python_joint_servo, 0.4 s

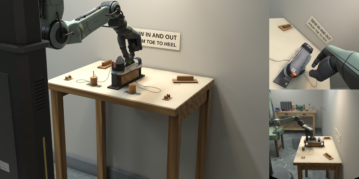R joints 0 -7 112 -7 -66 -3, 534 -15 943, 2 -15 -99, 100 1 2, 2, tips 20 41 149, 22 72 150, 8 52 90, -13 48 80. Torso joints 817. Base. Camera -889 -977 1380, 79 52 -33, 55 -83 1
arm.servo_j([0.004, -0.124, 1.946, -0.121, -1.154, -0.047])
arm.gripper.move(0.002)
arm.move_thumb(0.020, 0.041, 0.149)
arm.move_index(0.022, 0.072, 0.150)
arm.move_middle(0.008, 0.052, 0.090)
arm.move_ring(-0.013, 0.048, 0.080)
torso.move(0.817)
base.move(0.000, 0.000, 0.000)

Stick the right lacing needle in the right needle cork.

arm.servo_j([0.183, -0.132, 1.874, 0.174, -1.069, -0.192])
arm.move_ring(-0.013, 0.048, 0.079)
